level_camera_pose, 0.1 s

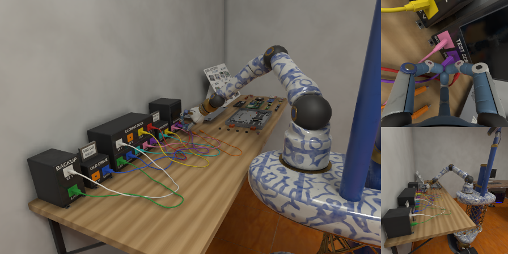R -56 453 1274, -69 63 35, 8 -41 91, 5, tips 0 -11 134, 9 5 132, -9 5 134. Base. Camera 494, -1 34 94, 100 4 0
R486613568431563535508459591005t500500500i500500500m500500500 B500500500

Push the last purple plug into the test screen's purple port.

R486613568431563535508459591002t500501499i499500500m503499498
